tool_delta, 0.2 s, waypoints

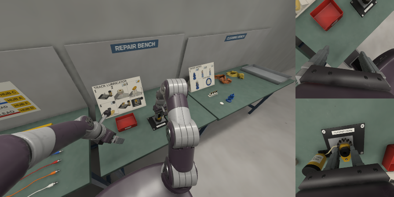R 92 656 513, 0 100 0, -89 0 -46, 36. L -179 510 259, 24 92 31, 87 -6 -50, 94. Base. Camera 735, 0 67 74, 100 0 0

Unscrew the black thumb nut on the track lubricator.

R500500500501500556500 L500500500 B500500500
